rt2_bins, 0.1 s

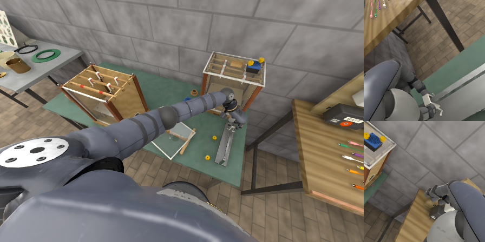R 497 -356 1274, 0 0 -100, 100 0 0, 96, tips 15 -12 123, 21 106 124, 4 106 125, -13 107 122, -28 104 102. L 558 -124 814, 0 0 -100, 6 100 0, 5, tips 16 -32 124, 16 -60 125, 6 -45 63, -10 -43 56, -22 -41 51. Base. Head 21 56. Camera 116 25 1418, 52 20 -83, 36 -93 0

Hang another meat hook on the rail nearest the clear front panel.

0 128 128 128 128 128 128 0 128 128 128 128 128 128 128 128 128 128 128 128 128 128 128 127 128 138 128 128 128 255 128 128 128 128 128 128 128 128 128 128 128 128 128 128 128 128 128 128 128 128
